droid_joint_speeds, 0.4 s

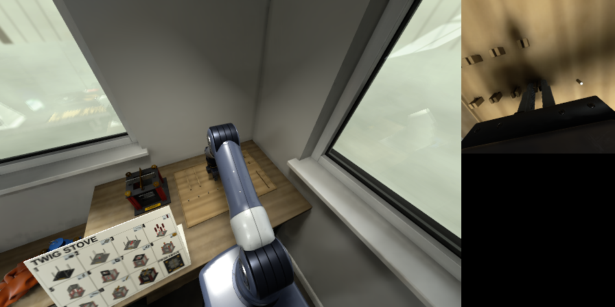R joints 6 69 65 0 47 -96, 609 -54 22, -1 0 -100, -100 -1 1, 15. Torso joints 583. Base. Camera 16 118 813, 66 -31 -69, -43 -90 0

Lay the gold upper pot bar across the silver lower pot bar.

[-0.04, 0.26, -0.61, 0.00, 0.35, 0.03, 1.00, 0.000, 0.000, 0.000, 0.000]
